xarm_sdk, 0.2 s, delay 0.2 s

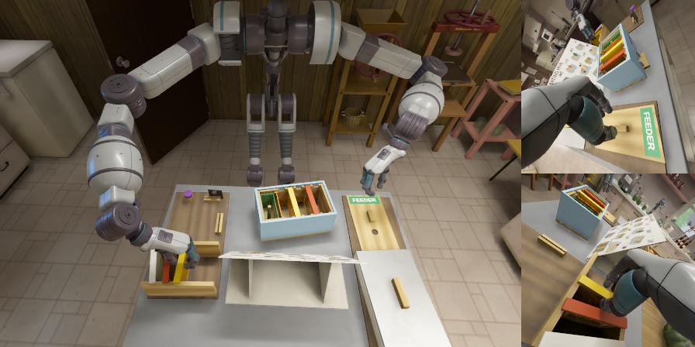R 836 -323 118, 9 0 -100, 2 100 0, 26, tips 21 35 154, 30 81 155, 6 81 154. L 567 364 151, 22 14 -97, -47 88 2, 31, tips 21 -32 153, 30 -84 155, 6 -84 154. Base. Camera 1238 -70 954, -68 0 -73, 1 100 0
right.set_servo_cartesian([836.2, -322.5, 117.8, 179.9, 5.2, 178.8])
right.set_gripper_position(185)
right.move_thumb(21.4, 34.7, 153.5)
right.move_index(29.8, 81.0, 154.7)
right.move_middle(5.5, 80.9, 154.5)
left.set_servo_cartesian([567.4, 363.7, 151.0, 178.9, 15.0, -151.9])
left.set_gripper_position(224)
left.move_thumb(21.4, -31.9, 153.2)
left.move_index(29.7, -83.6, 154.7)
left.move_middle(6.0, -83.8, 154.2)
base.move(0.0, 0.0, 0.0)

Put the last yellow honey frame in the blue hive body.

right.set_servo_cartesian([835.6, -323.0, 117.3, 179.9, 5.1, 178.8])
right.set_gripper_position(87)
right.move_thumb(22.4, 42.7, 153.5)
right.move_index(29.8, 75.0, 154.7)
right.move_middle(5.5, 74.9, 154.5)
left.set_servo_cartesian([567.3, 363.7, 150.8, 178.9, 15.1, -152.0])
left.set_gripper_position(221)
left.move_thumb(21.8, -32.4, 152.8)
left.move_index(29.6, -83.4, 154.8)
left.move_middle(6.0, -84.0, 154.3)
